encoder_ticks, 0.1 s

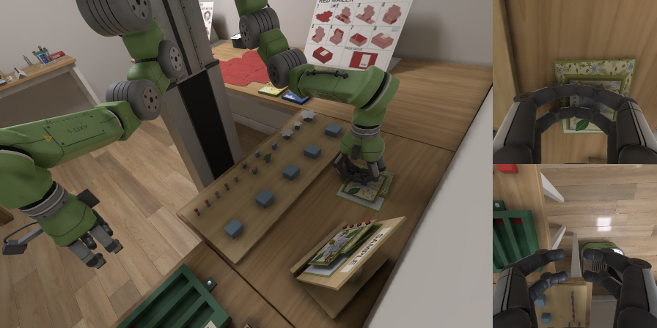R joints 56 -26 94 44 120 149 -117, 298 -515 911, 0 4 -100, -100 -1 0, 22, tips 18 -19 131, 18 19 130, -18 19 131, -18 -19 130. L joints -18 20 26 57 47 -129 -110, 566 35 804, 1 0 -100, 100 9 1, 0, tips 18 7 130, 18 -5 130, -18 -6 130, -18 6 130. Torso joints 680. Base. Camera 731 -429 1312, -60 43 -67, 70 69 -18
2687,1749,3113,2550,3417,3742,718,22,18,-19,131,18,19,130,-18,19,131,-18,-19,130,1839,2279,2343,2700,2579,577,794,0,18,7,130,18,-5,130,-18,-6,130,-18,6,130,680,0,0,2048

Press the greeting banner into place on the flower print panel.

2685,1753,3113,2547,3416,3743,719,22,18,-20,131,18,19,130,-18,19,130,-18,-19,130,1839,2282,2333,2693,2574,587,788,0,18,5,130,18,-3,129,-18,-3,129,-18,3,129,680,0,0,2048
